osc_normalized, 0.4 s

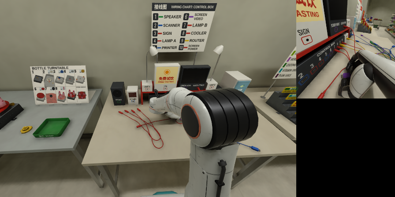R 660 -43 6, 50 4 -86, 8 -100 0, 20, tips 24 38 155, 24 95 156, 9 62 104, -14 60 90, -31 57 81. Base. Head -3 37. Camera 28 152 622, 80 -4 -60, -5 -100 0

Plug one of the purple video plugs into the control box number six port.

[-0.036, 0.017, 0.044, 0.000, 0.000, 0.000, 0.72, 0.000, 0.000, 0.000, 0.000, 0.000, 0.000, 0.000, 0.000, 0.000, 0.000, -0.006, 0.004, 0.002, -0.013, 0.017, 0.000, 0.000, 0.000, 0.000, 0.000]
